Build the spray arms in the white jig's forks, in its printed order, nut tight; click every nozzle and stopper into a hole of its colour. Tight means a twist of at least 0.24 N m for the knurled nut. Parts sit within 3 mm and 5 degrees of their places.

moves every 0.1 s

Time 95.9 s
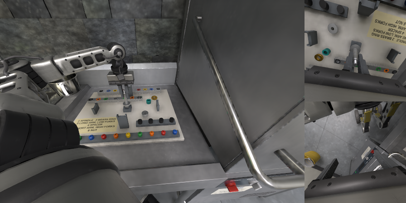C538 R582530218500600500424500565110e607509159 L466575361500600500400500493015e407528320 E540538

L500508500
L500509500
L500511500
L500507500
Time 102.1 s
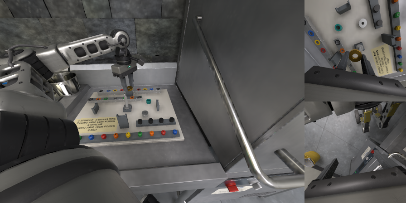C538 R582529218500600500424500565110e607509159 L470564364501600501450501413036e411524324 E540538

L485505490499493501500
L495510496
L499507499500499500500
L500502500
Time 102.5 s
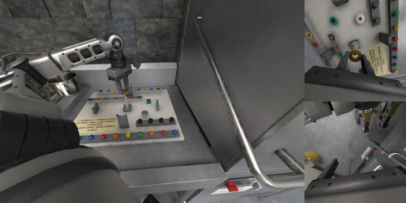C538 R582529218500600500424500565110e606509159 L466567361500600500456500410036e408527321 E540538

hold
hold
L500503501
L500506501
L499508500
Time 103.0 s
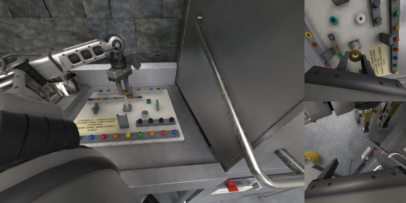C538 R582529218500600500424500565110e606509159 L466568361500600500456500410036e408527321 E540538

L499509500
L500509500
L501509500
L500509500
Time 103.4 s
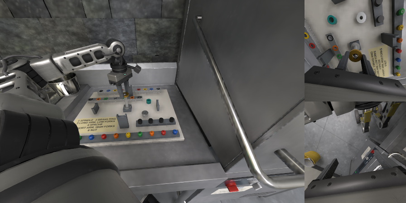C538 R582529218500600500424500565110e606509159 L466572361500600500456500410036e408528321 E540538

L500510500
L500514500
L500519500
L500521500
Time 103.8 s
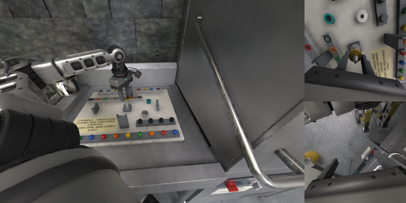C538 R582529218500600500424500565110e606509159 L466578361500600500456500410036e407529320 E540538

L500522500
L500521500
L500519500
L500514500
